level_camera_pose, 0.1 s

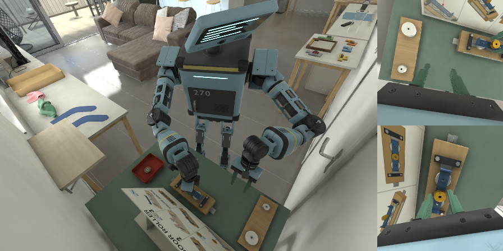R -61 808 362, -1 100 -1, 24 1 97, 36. L 154 750 341, -24 93 -28, -76 0 65, 50. Base. Camera 877, -6 72 69, 100 9 0
R485702340499600499524501597036 L538687335476593472424500565050 B500500500

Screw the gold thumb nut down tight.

R485702340498600499480500598036
